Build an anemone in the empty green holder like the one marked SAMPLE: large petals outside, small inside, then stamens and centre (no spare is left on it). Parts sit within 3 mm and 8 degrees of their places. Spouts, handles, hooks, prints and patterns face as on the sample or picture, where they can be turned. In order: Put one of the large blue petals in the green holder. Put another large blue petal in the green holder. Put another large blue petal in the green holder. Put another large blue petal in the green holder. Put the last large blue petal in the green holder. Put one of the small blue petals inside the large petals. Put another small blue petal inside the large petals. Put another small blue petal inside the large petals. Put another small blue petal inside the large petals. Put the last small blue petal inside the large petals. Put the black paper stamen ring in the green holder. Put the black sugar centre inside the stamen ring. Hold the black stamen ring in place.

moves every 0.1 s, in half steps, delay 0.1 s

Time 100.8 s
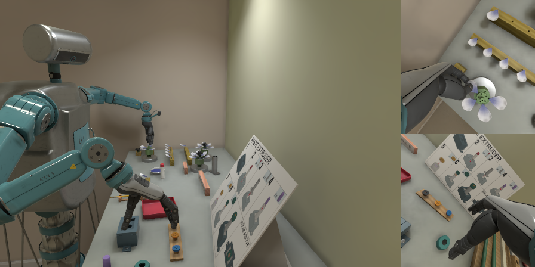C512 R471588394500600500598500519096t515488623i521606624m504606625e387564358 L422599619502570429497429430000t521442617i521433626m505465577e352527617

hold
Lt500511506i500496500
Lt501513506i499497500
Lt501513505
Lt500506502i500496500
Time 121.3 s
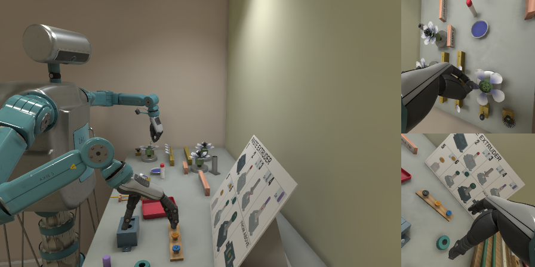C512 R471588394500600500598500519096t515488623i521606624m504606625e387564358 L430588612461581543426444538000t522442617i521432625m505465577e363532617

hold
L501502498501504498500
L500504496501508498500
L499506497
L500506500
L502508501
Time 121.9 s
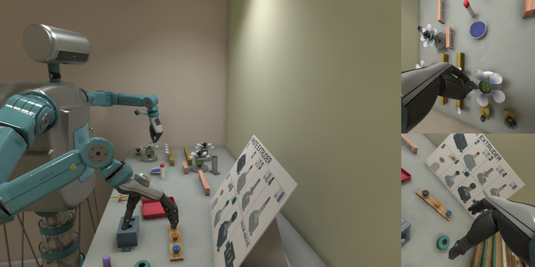C512 R471588394500600500598500519096t515488623i521606624m504606625e387564358 L430589611463581545427445540000t522442617i521432625m505465577e362532617

L502510501
L500514500
L500520500
L500522500
L500522500
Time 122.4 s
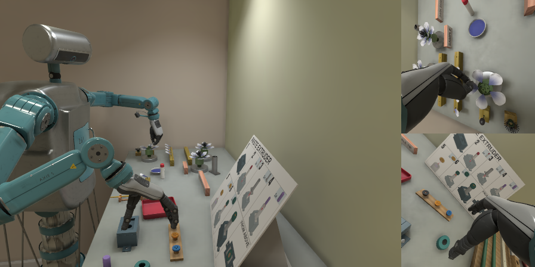C512 R471588394500600500598500519096t515488623i521606624m504606625e387564358 L430593611463581545427445540000t522442617i522432625m505465577e363532617

L500518500e504496500
L500512500
hold
L498502499
hold
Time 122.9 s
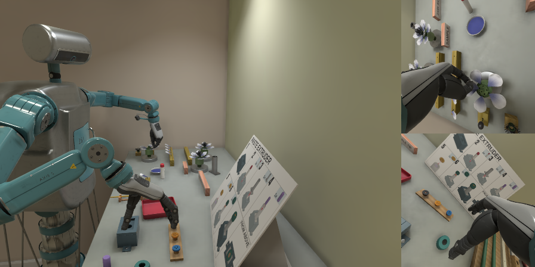C512 R471588394500600500598500519096t515488623i521606624m504606625e387564358 L430596611463581545427445540000t522442617i522432625m505465577e363532617

hold
Lt499509504i500496500
Lt500512506i500497500
Lt500512506
Lt499508504i500496500
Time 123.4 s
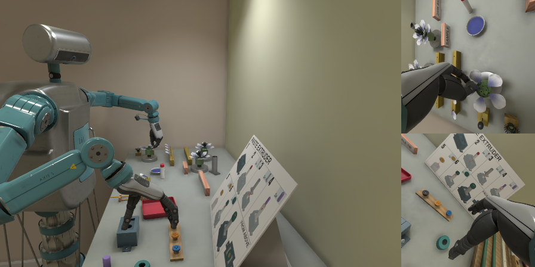C512 R471588394500600500598500519096t515488623i521606624m504606625e387564358 L430596611463581545427445540000t521450621i522430625m505465577e363532617

Lt499501500
Lt499498498
Lt499497498
hold
hold
L504498496
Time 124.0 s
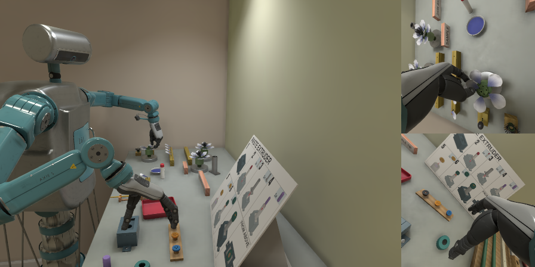C512 R471588394500600500598500519096t515488623i521606624m504606625e387564358 L430596611463581545427445540000t520452621i522426625m505465577e363532617

L511494492
L518490486
L520484481
L517470484
L512460490500502500500
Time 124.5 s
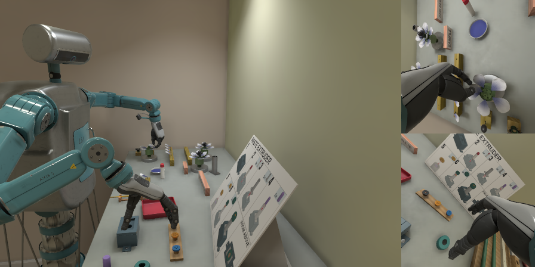C512 R471588394500600500598500519096t515488623i521606624m504606625e387564358 L433594608463581545427445540000t520451621i522426625m505465577e366533616

L505470494499508502500
L504486496499518502500
L506496496498534504500
L510498494496552503500
L511498492496568504500
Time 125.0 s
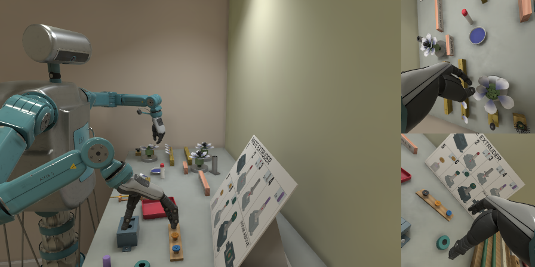C512 R471588394500600500598500519096t515488623i521606624m504606625e387564358 L436588607469581549434444550000t520451621i522426625m505465577e368533616

L512500490496578507500
L513502491498582508500
L514500494501582507500
L514500494501582507500
L514500494501584507500
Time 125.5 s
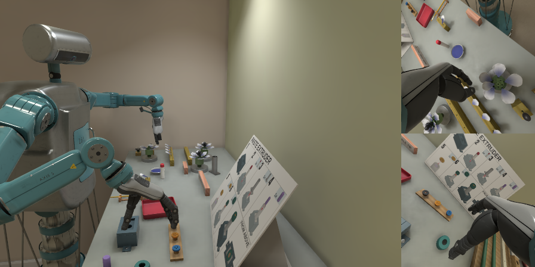C512 R471588394500600500598500519096t515488623i521606624m504606625e387564358 L440588605503582558486443581000t520451621i522426625m505465577e371534616

L513500495503584508500
L516500495503584508500
L516500495505582507500
L515500496506582505500e514494498
L514502498507580504500e510496498
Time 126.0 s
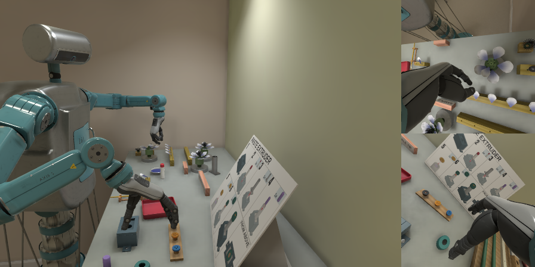C512 R471588394500600500598500519096t515488623i521606624m504606625e387564358 L446588603538582543550443565000t520451621i522426625m505465577e376536615

L516508499505576503500e505502498
L512526499505562503500
L510542498504546502500
L507550499502528501500
L504550500501512498500
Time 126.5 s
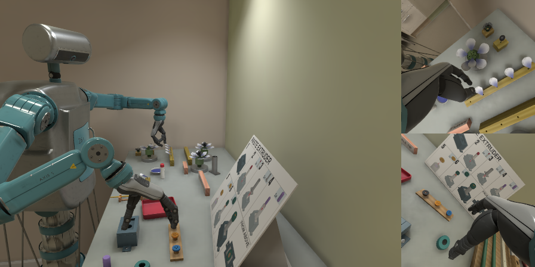C512 R471588394500600500598500519096t515488623i521606624m504606625e387564358 L450593601555582518579443521000t520451621i522426625m505465577e378537614

L504542502
L508532502500500500500
L518524504
L524518505
L520512505
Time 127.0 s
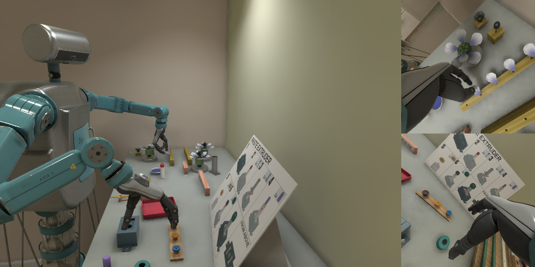C512 R471588394500600500598500519096t515488623i521606624m504606625e387564358 L452603601556582515580442517000t520451621i522426625m505465577e380540613

L516506503
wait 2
L500500500
hold
Lt501490495i500503501
hold
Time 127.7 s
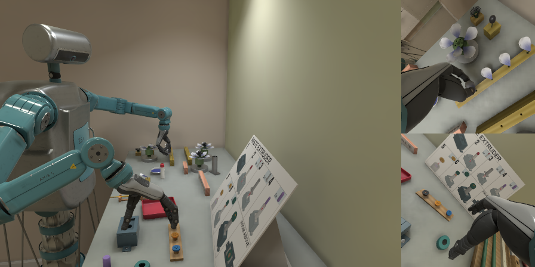C512 R471588394500600500598500519096t515488623i521606624m504606625e387564358 L456605602556582515580442517000t520451621i522426625m505465577e383542612

Lt501491495i500504500
Li500505499
hold
Lt500498498
Li499504500
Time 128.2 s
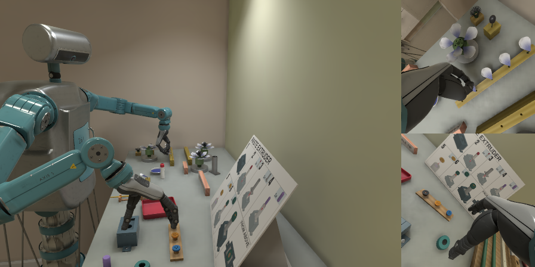C512 R471588394500600500598500519096t515488623i521606624m504606625e387564358 L456605602556582515580442517000t521442616i522431626m505465577e383542612

Lt500497499i499505500
Lt500496499i499505499
Li499504499
Li499502499
Lt500496499i500501500
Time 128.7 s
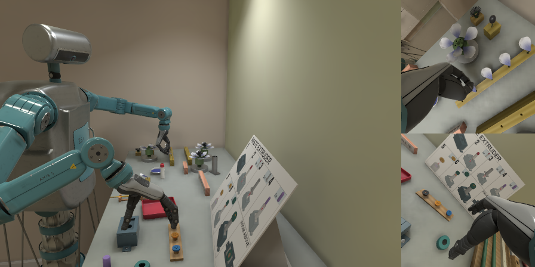C512 R471588394500600500598500519096t515488623i521606624m504606625e387564358 L456605602556582515580442517000t521442617i521433626m505465577e383542612

hold
hold
L500496500
L500490500
L500476500
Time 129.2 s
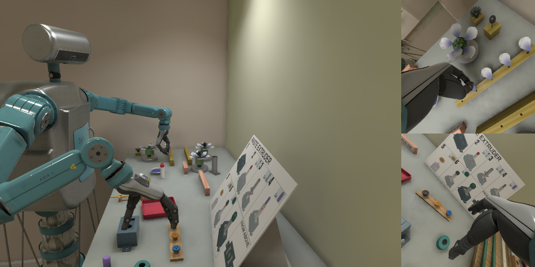C512 R471588394500600500598500519096t515488623i521606624m504606625e387564358 L456604602556582515580442517000t521441617i521431626m505465577e383542612

L500464500
L500462500
L500466500
L500480500
hold
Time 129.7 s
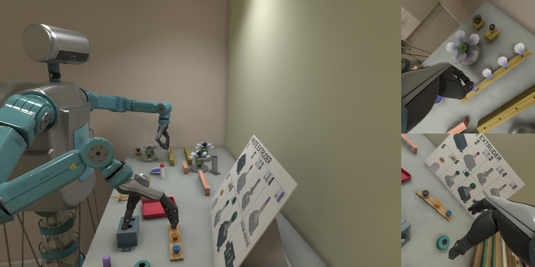C512 R471588394500600500598500519096t515488623i521606624m504606625e387564358 L456596602556582515580442517000t521441617i521431626m505465577e382539613

hold
L497490501500498500500
L493476501502492501500
L485458499502478501500
L474444498502462501500
